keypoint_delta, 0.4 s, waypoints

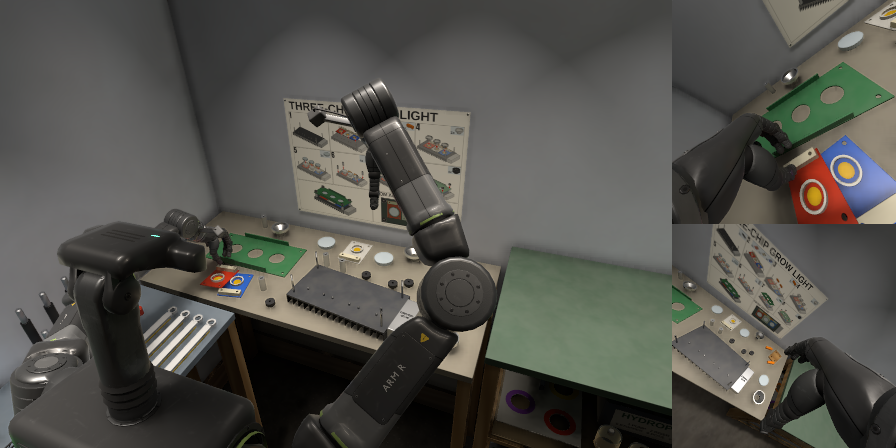R 62 430 783, 0 100 0, 40 0 92, 96, tips 15 -12 123, 21 106 124, 4 106 125, -13 107 122, -28 104 102. L -416 840 1153, 3 100 2, -33 3 -94, 24, tips 14 -27 124, 23 -66 126, 6 -66 126, -10 -40 66, -21 -39 60. Base. Camera 896, -4 54 84, 100 7 0

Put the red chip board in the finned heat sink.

R500500500 L504534499495499487496503496t500500500i500500500m500500500r500500500l500500499
